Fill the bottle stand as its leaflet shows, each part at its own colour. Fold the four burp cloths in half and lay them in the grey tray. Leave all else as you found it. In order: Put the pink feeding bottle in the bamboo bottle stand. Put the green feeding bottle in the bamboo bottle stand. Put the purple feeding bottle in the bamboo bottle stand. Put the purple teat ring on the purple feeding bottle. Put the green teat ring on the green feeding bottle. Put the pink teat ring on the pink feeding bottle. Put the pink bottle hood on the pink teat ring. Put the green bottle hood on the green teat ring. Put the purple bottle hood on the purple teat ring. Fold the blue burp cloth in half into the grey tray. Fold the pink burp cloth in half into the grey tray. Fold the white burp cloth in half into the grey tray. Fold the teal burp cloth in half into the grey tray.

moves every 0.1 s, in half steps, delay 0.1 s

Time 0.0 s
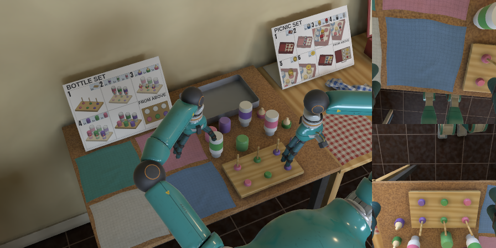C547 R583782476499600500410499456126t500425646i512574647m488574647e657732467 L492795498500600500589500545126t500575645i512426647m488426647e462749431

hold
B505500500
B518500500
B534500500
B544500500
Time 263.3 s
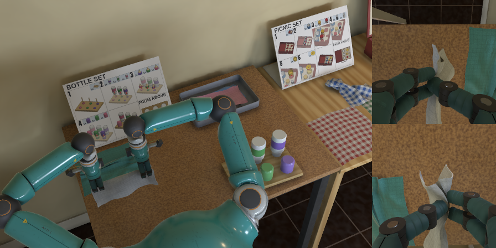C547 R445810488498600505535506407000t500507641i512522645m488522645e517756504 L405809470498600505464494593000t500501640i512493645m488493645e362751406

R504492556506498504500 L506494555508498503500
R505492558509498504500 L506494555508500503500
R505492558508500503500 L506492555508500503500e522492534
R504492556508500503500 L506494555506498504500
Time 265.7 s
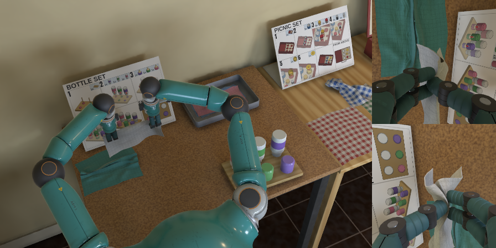C547 R449803541488595529537531412000t500507641i512522645m488522645e528759507 L410803522487595528463469587000t500500640i512493645m488493645e386752438

hold
B500499500
Lm500522488 B500497500
B501494500
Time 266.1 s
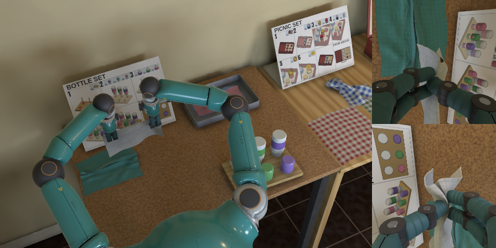C547 R450803542488595529537531413000t500507641i512522645m488522645e528759507 L410803522488595528463469587000t500500640i512493645m488493645e386752438

B501491500
Li500522488 B502488500
B502485500
B502482500
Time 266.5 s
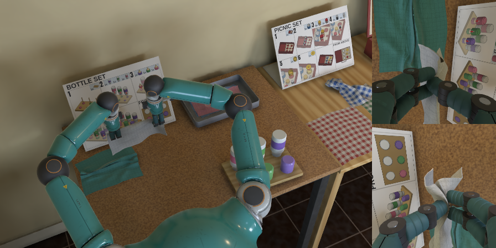C547 R453803544488595529537531412000t500507641i512522645m488522645e531759509 L414803524488595528463469587000t500500640i512493645m488493645e389752440

B502480500
B502477500
B503475499
B503473499
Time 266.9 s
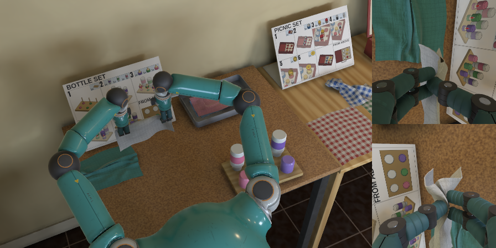C547 R461803549488595529537531412000t500507641i512522645m488522645e538759514 L422803529488595528463469587000t500500640i512493645m488493645e396752445

B504471500
B504469500
B504467500
B504465500
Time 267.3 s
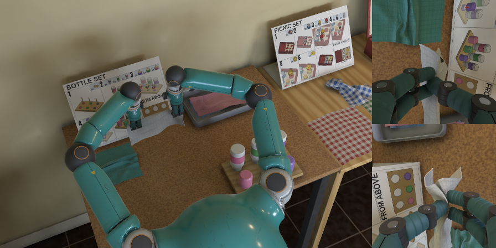C547 R472803556488595529537531412000t500507641i512522645m488522645e549759521 L433803537488595528463469587000t500500640i512493645m488493645e407752452

B504464500
B504463500
B504463499
B504462499
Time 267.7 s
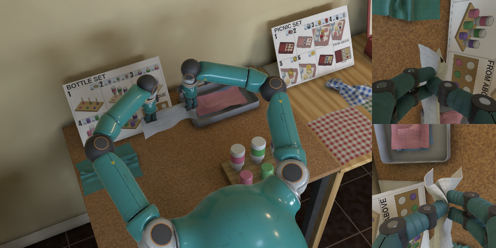C547 R486803565488595529537531412000t500507641i512522645m488522645e563759529 L447803545488595528463469587000t500500640i512493645m488493645e420752461

B505461500
B505461500
B505461500
B504461500
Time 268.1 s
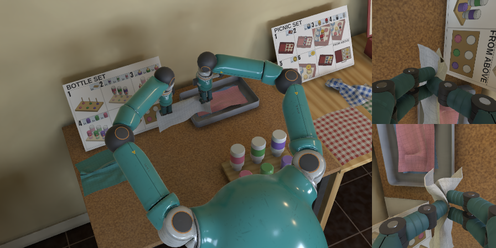C547 R501803575488595529537531412000t500507641i512522645m488522645e577759539 L462803555488595528463469588000t500500640i512493645m488493645e435752470

L500500500 B504461500
B504461499
B505463499
B505464500
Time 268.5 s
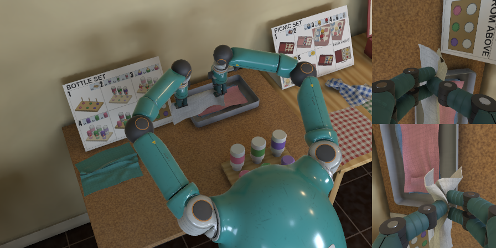C547 R516803584488595529537531412000t500507641i512522645m488522645e592759548 L476803564488595528463469588000t500500640i512493645m488493645e450752480

B504465500
B504466500
B504468500
B503470500
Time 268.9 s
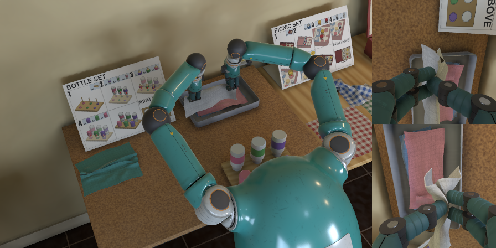C547 R529803592488595529537531412000t500507641i512522645m488522645e605759556 L489803573488595528463469588000t500500640i512493645m488493645e463752488

B503472500
B503474500
B503476499
B502479499
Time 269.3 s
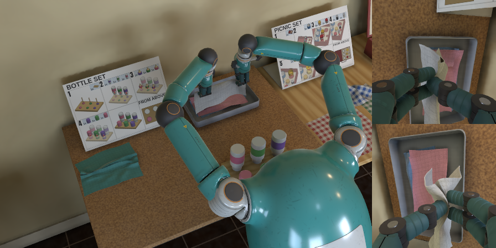C547 R539803599488595529537531412000t500507641i512522645m488522645e616759563 L500803579488595528463469588000t500500640i512493645m488493645e473752495

B502482500
B502484500
B502487500
B501489500
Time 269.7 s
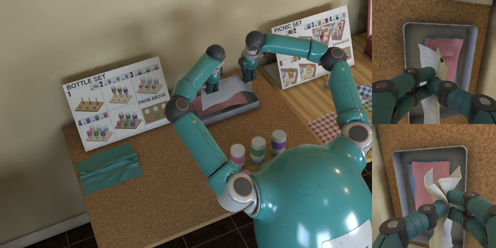C547 R546803603488595529537531412000t500507641i512522645m488522645e623759568 L506803584488595528463469588000t500500640i512493645m488493645e481752500

B501492500
B501495500
hold
hold
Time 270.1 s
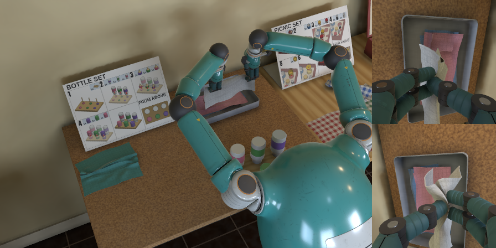C547 R548803605488595529537531412000t500507641i512522645m488522645e626759570 L509803585488595528463469588000t500500640i512493645m488493645e484752502

hold
hold
hold
hold
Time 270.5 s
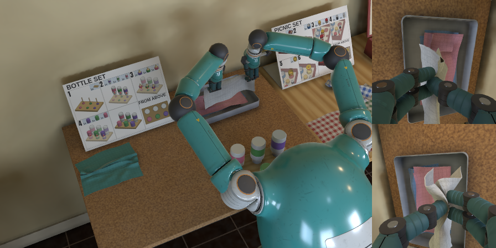C547 R548803604488595529537531412000t500507641i512522645m488522645e626759570 L509803585488595528463469588000t500500640i512493645m488493645e484752502

hold
hold
hold
hold
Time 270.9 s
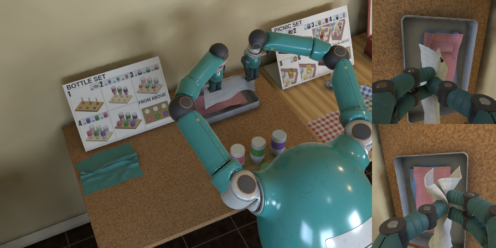C547 R548803605488595529537531412000t500507641i512522645m488522645e626759570 L509803585488595528463469588000t500500640i512493645m488493645e484752502

hold
hold
hold
R494502510503500501500 L494502510503500501500
R487504523 L487504523
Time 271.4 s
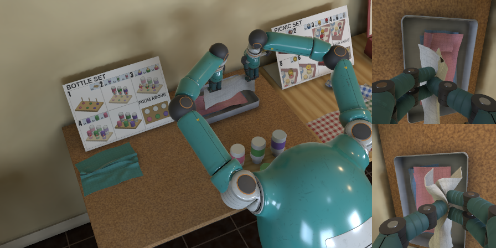C547 R548803605488595529537531412000t500507641i512522645m488522645e626759570 L509803585488595528463469588000t500500640i512493645m488493645e484752502

R480506535504500503500 L482506534504500503500
R476506541506500504500 L478506541505500502500
R475506544508500503500 L474508545508500503500
R474506545508500503500 L473508548508500503500
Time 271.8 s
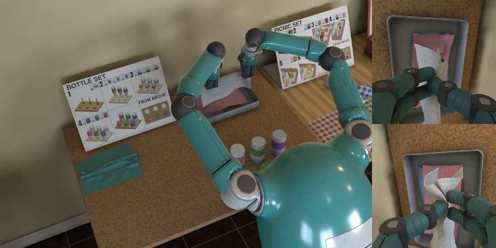C547 R544804611487594532536534413000t500507641i512522645m488522645e622761570 L505804592486594531463466587000t500500640i512493645m488493645e486754505

R473508548506498504500 L473506548508500503500
R473508548506498504500 L475506547508500503500
R474506545508500503500 L475508544506500504500
R475504542508500503500 L476506541506500504500
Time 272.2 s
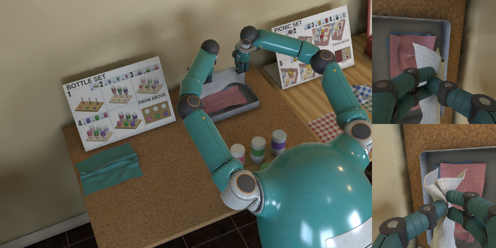C547 R538805622485592536536539415000t500507641i512522645m488522645e614764569 L499805603485592536464461585000t500500640i512493645m488493645e490759509

R477504539506500504500 L479506538506500504500
R479504533506500504500 L482506534505500502500
R482504527 L485504528505500502500
R488504520504500503500 L489502522
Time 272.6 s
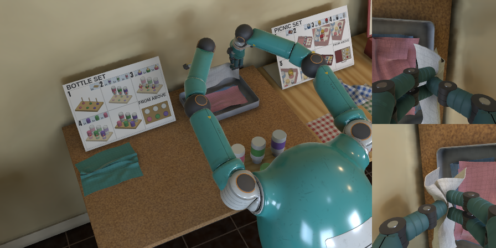C547 R533806631483590540535544417000t500507641i512522645m488522645e605766567 L494807611483590540465457583000t500500640i512493645m488493645e497763514

R492502511 L493502513503498501500
hold
hold
hold
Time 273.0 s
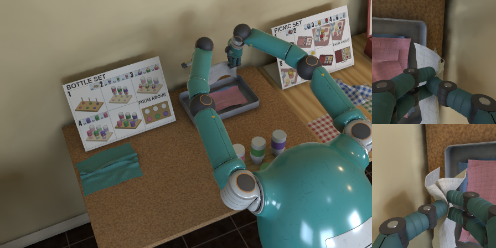C547 R532807634482589542535545418000t500507641i512522645m488522645e602767566 L492807614482589541465455582000t500500640i512493645m488493645e500765516

hold
hold
hold
hold
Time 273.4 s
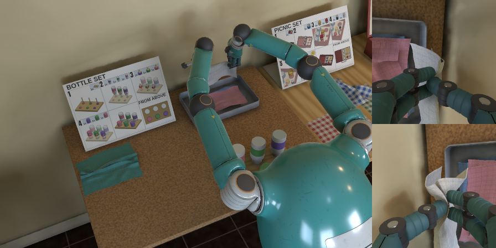C547 R532807634482589542535546418000t500507641i512522645m488522645e602767566 L492807614482589542465455582000t500500640i512493645m488493645e500765516

hold
hold
hold
hold
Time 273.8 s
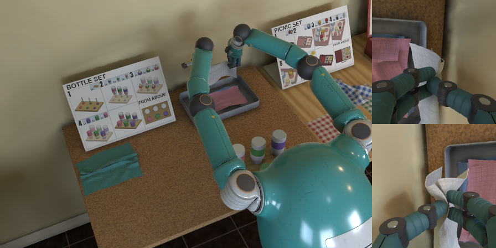C547 R532807633482589542535546418000t500507641i512522645m488522645e602767566 L492807614482589542465455582000t500500640i512493645m488493645e500765516

hold
hold
hold
hold
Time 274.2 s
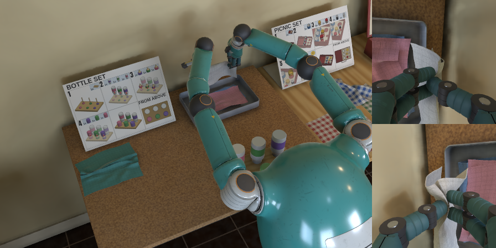C547 R532807634482589542535546418000t500507641i512522645m488522645e602767566 L492807614482589542465455582000t500500640i512493645m488493645e500765516

hold
hold
hold
R499506503 L498506501
R498512505 L499514503
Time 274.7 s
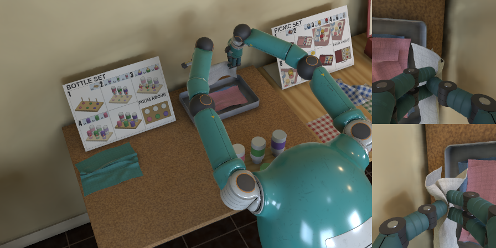C547 R532807634482589542535546418000t500507641i512522645m488522645e602767566 L492807614482589542465455582000t500500640i512493645m488493645e500765516

R496520509502500499500 L499520503501500502500
R494522510503500501500 L499522503503500501500
R495524507 L500524500
R499526503 L502526499
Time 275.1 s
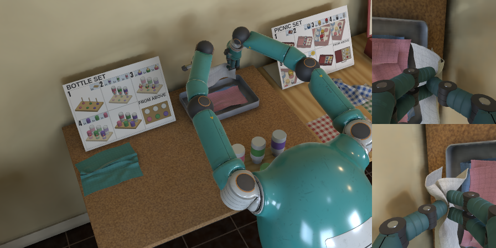C547 R531811635482589543535546419000t500507641i512522645m488522645e600769566 L492812615482589543465454581000t500500640i512493645m488493645e499766516

R502528499 L504526494
R503526496 L504524491
R504524491 L503522489
R506522486 L503522487
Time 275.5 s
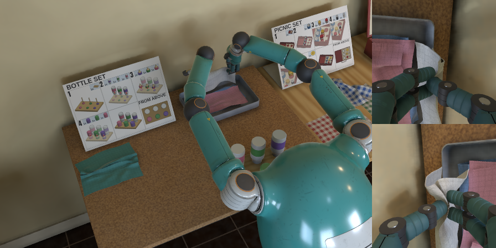C547 R531817635482588543535547419000t500507641i512522645m488522645e602772567 L493817613482589543465454581000t500500640i512493645m488493645e495768514

R508522485 L507524487
R508520485497500499500 L506524486497500499500
R507520483 L506522486
R507522483497500499500 L504522487497500499500
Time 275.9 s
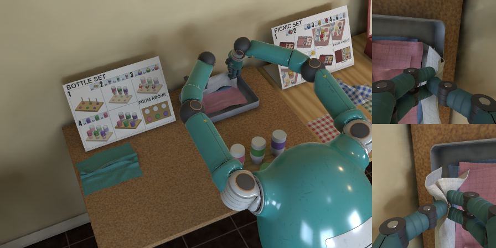C547 R532822631482589542535546418000t500507641i512522645m488522645e607773569 L494822610482589542465454582000t500500640i512493645m488493645e491769513

R507524483497500499500 L504522487497500499500
R508522485496500497500 L507522487496500497500
R506520486496500497500 L507522487496500497500
R505522484495500498500 L506524486495500498500
